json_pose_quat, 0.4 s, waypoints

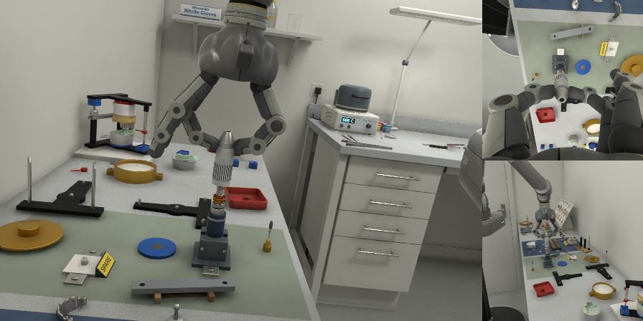R 482 -32 1039, 3 4 -100, 94 34 4, 19, tips 0 -24 157, 30 95 176, 0 18 159, -30 96 176. Camera 293 502 1181, 28 -92 -26, -94 -32 13
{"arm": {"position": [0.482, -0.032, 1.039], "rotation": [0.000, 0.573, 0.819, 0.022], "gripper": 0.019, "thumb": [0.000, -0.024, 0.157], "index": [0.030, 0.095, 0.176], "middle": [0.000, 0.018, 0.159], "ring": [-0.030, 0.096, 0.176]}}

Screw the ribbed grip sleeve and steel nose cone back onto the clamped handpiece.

{"arm": {"position": [0.483, -0.032, 1.006], "rotation": [0.001, 0.573, 0.819, 0.022], "gripper": 0.004, "thumb": [0.000, -0.016, 0.153], "middle": [0.000, 0.006, 0.153]}}
